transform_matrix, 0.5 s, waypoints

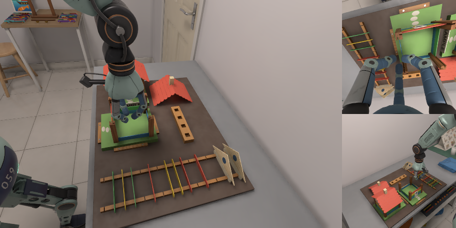R 414 40 952, 1 0 -100, 65 76 0, 14, tips 0 -15 147, 13 7 147, -13 8 147. Base. Camera 409 -334 1320, 25 67 -70, 96 -27 8
matrix: -0.757 0.654 0.006 0.414 0.654 0.757 -0.001 0.040 -0.005 0.003 -1.000 0.952; gripper: 0.014; thumb: 0.000 -0.015 0.147; index: 0.013 0.007 0.147; middle: -0.013 0.008 0.147
base: 0.000 0.000 0.000

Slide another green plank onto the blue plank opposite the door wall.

matrix: -0.091 0.996 0.000 0.404 0.996 0.091 -0.007 -0.100 -0.007 -0.001 -1.000 0.928; index: 0.012 0.008 0.147
